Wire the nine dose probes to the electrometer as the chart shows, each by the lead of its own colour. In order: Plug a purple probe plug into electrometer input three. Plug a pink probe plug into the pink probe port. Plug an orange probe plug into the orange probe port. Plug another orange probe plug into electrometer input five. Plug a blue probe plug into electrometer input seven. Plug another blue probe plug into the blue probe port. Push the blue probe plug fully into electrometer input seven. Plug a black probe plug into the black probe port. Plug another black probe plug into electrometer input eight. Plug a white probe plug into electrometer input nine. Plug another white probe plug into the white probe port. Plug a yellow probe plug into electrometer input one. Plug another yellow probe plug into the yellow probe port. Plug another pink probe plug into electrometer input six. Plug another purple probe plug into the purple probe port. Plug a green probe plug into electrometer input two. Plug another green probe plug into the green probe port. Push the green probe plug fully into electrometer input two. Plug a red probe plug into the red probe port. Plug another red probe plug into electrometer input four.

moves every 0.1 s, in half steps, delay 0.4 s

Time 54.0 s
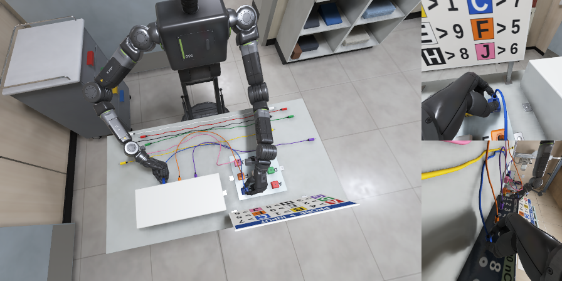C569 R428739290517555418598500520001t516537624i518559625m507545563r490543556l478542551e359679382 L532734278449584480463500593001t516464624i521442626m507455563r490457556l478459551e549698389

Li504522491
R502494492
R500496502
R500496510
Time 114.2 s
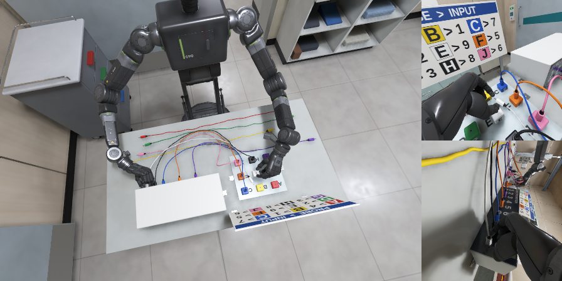C569 R408738282517554418598500520013t515527624i515565625m506544575r490540566l479539560e362690388 L547727298452587488509518598008t515470625i515437625m506457574r490460566l478461560e572699405

L493490494490530478500
L493490494490528478500
L493492494490528480500
Ri499502500 L493494494490530480500
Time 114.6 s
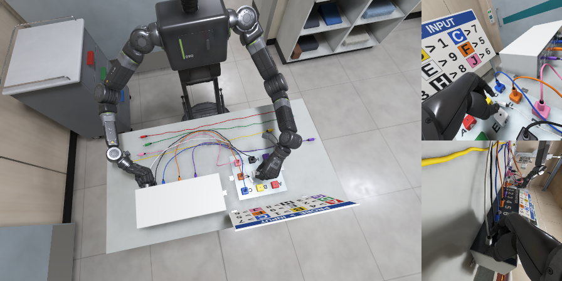C569 R408738282517554418598500520013t515527624i515567625m506544575r490540566l479539560e362690388 L546726297465593492533521592008t515470625i515437625m506457574r490460566l478461560e571695399

L493494494490530478500
L493494494492530478500
Ri499502501 L493498494492528478500
L493498492490528478500
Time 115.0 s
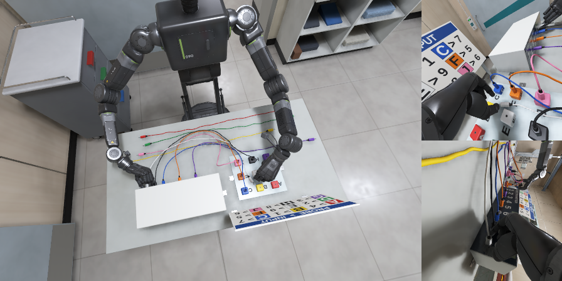C569 R408738282517554418598500520013t515527624i515566625m506544575r490540566l479539560e362690388 L544724295479597491556520581008t515470625i515437625m506457574r490460566l478461560e569690394

R502496502 L493498494490530478500
L493498494492530480500
Ri500501500 L495502495492524482500
L495504497493520484500
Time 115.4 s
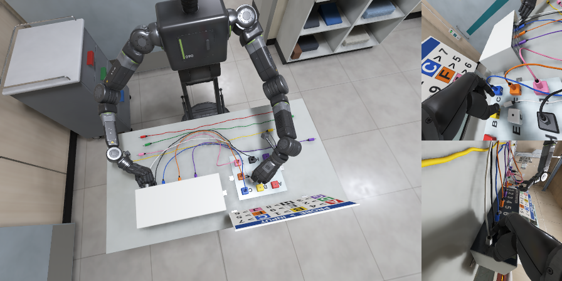C569 R408738282517555418598500520013t515527624i515566625m506544575r490540566l479539560e362690388 L543724293491599488573515567008t515470625i515437625m506457574r490460566l478461560e567686389

L498502500494516489500
L500500502495512493500
Ri500500499 L501502504499506496500
L502500502
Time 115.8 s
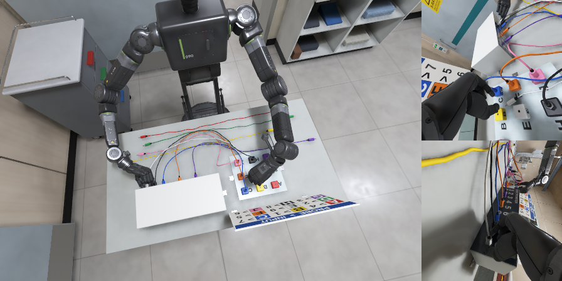C569 R408738282517554418598500520013t515527624i515567626m506544574r490540566l479539560e362690388 L542724291505598481588505547008t515470625i515437625m506457574r490460566l478461560e564682385

hold
hold
L500514502
L500532502498500500500
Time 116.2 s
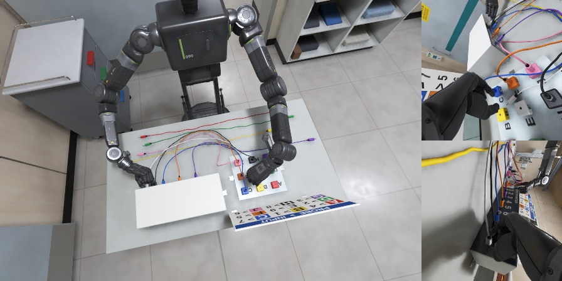C569 R408738282517554418598500520013t515527624i515567626m506544574r490540566l479539560e362690388 L542725291509597478592500539008t515470625i515437625m506457574r490460566l478461560e563681384

L500550502
Ri500501501 L502556502
L502552502
L500542502
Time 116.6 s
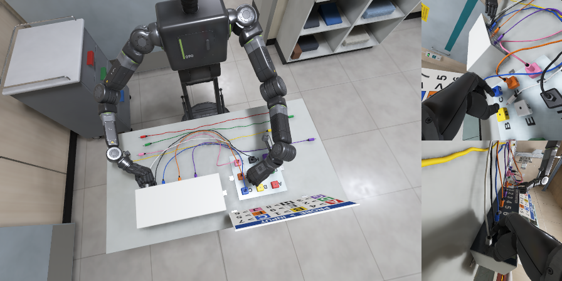C569 R408738282517554418598500520013t515527624i515566625m506544575r490540566l479539560e362690388 L542726290509597478592500539008t515470625i515437625m506457574r490460566l478461560e562681384

L500530502
L502520502
L502514502
L502508502
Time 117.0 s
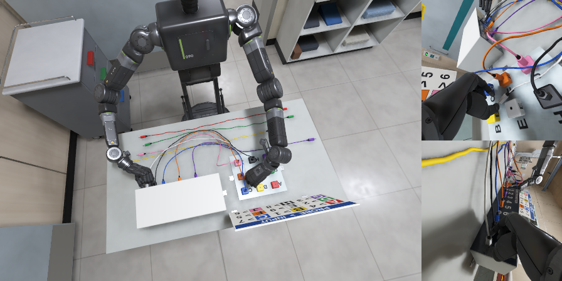C569 R408738282517554418598500520013t515527624i515566625m506544575r490540566l479539560e362690388 L541736290510597478592500539008t515470625i515437625m506457574r490460566l478461560e559684384

L502502502
hold
Ri500500499 Li499498500
Lt500497500i500502500
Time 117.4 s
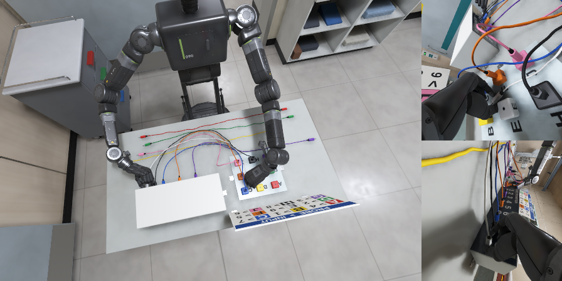C569 R408738282517554418598500520013t515527624i515567626m506544575r490540566l479539560e362690388 L541743290510597478592500539008t515470625i515437625m506457574r490460566l478461560e556685383

Lt500494500i500504500
L502504502
Lt501494500i501505500
Ri499501501 Lt501497499i500502499
Lt501493498i501506498m500500499r500500499l501500499
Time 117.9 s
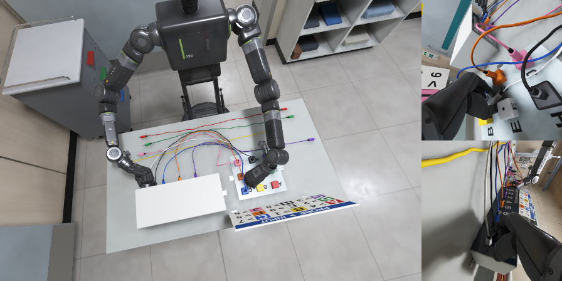C569 R408738282517554418598500520013t515527624i515566625m506544575r490540566l479539560e362690388 L541743290510597477592500539008t515470625i515437625m506457574r490460566l478461560e556685383

Lt501492497i501507497m500500497r500500497l501500497
L503504505i501508498
Lt501492498i501507498m500500497r500500497
L503504505m500500497r500499498l500499498
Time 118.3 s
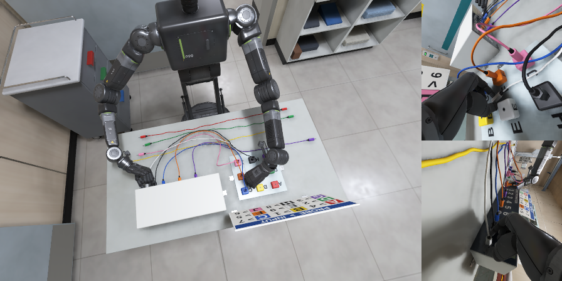C569 R408738282517554418598500520013t515527624i515566625m506544575r490540566l479539560e362690388 L541743290510597477592500539004t514467625i515440626m506457574r490460566l478461560e556685383

hold
Lm500500497r500499498l500499498
hold
L503502505
L503492505
L503476507
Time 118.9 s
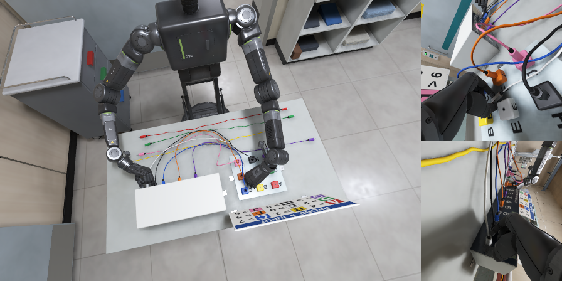C569 R408738282517554418598500520013t515527624i515567626m506544574r490540566l479539560e362690388 L541743290510597477592500539002t514466624i516441625m506456569r490459561l479460555e556685383

L502452509
L501434515
L501424523500494502500t500497499i500503499m500500499r500499499l500500499e546500524
L499420533500486502500t499503502i499496502m500500507r500501506l500501505
L500438537500482500500t500500502i500499502
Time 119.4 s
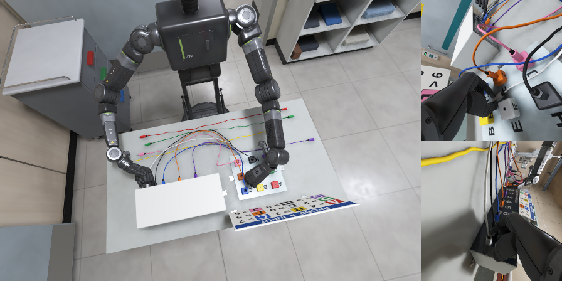C569 R408738282517555418598500520013t515527624i515567626m506544574r490540566l479539560e362690388 L541742290510597478592500539000t515462624i516444624m506456568r490459560l478460554e557685384

L501468523t500499501
Lt500496500i500504500
Li500505500
Lt500497499i500502499
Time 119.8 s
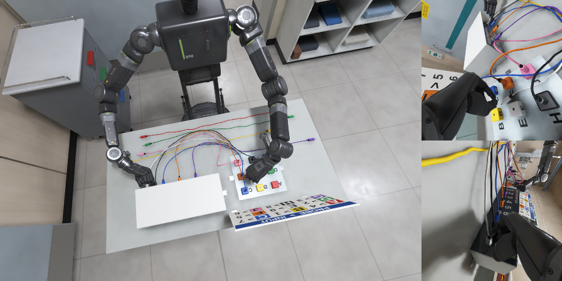C569 R408738282517554418598500520013t515527624i515567626m506544574r490540566l479539560e362690388 L541727295511597478590500544000t515459623i516446624m506457568r490459561l478460555e567686389

L506492501500502500500t500500499i500499499
L512484501500506500500t500508500i499492500
L519474498500512500500t500516500i499486500
L523468497502516502500t500516500i499487500
